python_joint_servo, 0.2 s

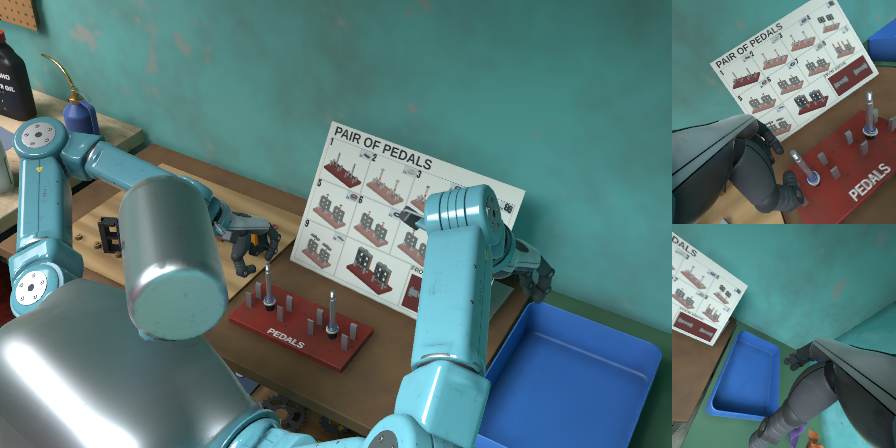R joints 26 134 26 106 120 -80 44, 422 -340 361, 0 0 -100, 97 -26 0, 96, tips 15 -12 123, 21 106 124, 4 106 125. L joints 136 57 -110 138 69 -68 95, 470 166 111, 2 -22 -98, -100 -8 0, 17, tips 17 -24 106, 17 -69 108, 7 -44 71. Torso joints 188. Base. Camera -293 -671 1067, 61 52 -60, 66 -75 1
right.servo_j([0.453, 2.344, 0.451, 1.854, 2.092, -1.392, 0.774])
right.gripper.move(0.096)
right.move_thumb(0.015, -0.012, 0.123)
right.move_index(0.021, 0.106, 0.124)
right.move_middle(0.004, 0.106, 0.125)
left.servo_j([2.374, 0.991, -1.925, 2.403, 1.204, -1.194, 1.661])
left.gripper.move(0.017)
left.move_thumb(0.017, -0.024, 0.106)
left.move_index(0.017, -0.069, 0.108)
left.move_middle(0.007, -0.044, 0.071)
torso.move(0.188)
base.move(0.000, 0.000, 0.000)

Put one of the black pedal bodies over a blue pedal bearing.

right.servo_j([0.453, 2.344, 0.451, 1.853, 2.092, -1.393, 0.773])
left.servo_j([2.496, 0.920, -1.889, 2.342, 1.374, -1.336, 1.544])
left.move_index(0.017, -0.070, 0.108)
left.move_middle(0.007, -0.044, 0.073)
